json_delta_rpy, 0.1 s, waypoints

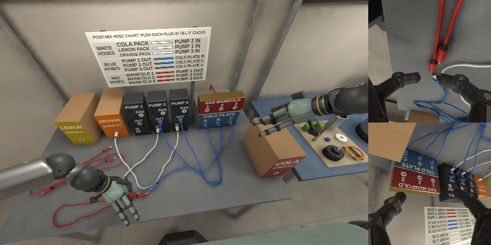R 490 -387 328, 54 38 -75, -58 82 0, 76, tips 0 -48 145, 23 103 129, 0 46 146, -23 103 129. L 354 185 54, -2 -40 -91, 97 20 -11, 25, tips 0 22 129, 23 -101 130, 0 -21 130, -23 -101 131. Base. Camera 132 -11 738, 66 -8 -74, -13 -99 0

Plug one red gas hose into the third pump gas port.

{"right": {"position": {"x": -0.1, "y": 0.6, "z": 0.2}, "rotation": {"roll": 0.2, "pitch": 0.2, "yaw": 0.4}, "index": {"index_x": 0.0, "index_y": 0.3, "index_z": 0.1}, "middle": {"middle_x": 0.0, "middle_y": 0.0, "middle_z": 0.2}}, "left": {"position": {"x": -0.6, "y": -0.3, "z": -4.2}, "rotation": {"roll": 0.0, "pitch": -0.1, "yaw": 0.2}, "thumb": {"thumb_x": 0.0, "thumb_y": 0.8, "thumb_z": 0.2}, "index": {"index_x": 0.0, "index_y": -1.2, "index_z": -1.1}, "middle": {"middle_x": 0.0, "middle_y": -0.5, "middle_z": 0.2}, "ring": {"ring_x": 0.0, "ring_y": -2.6, "ring_z": -2.5}}, "base": {"forward": -0.1, "left": 0.3, "turn_left": 0.0}}
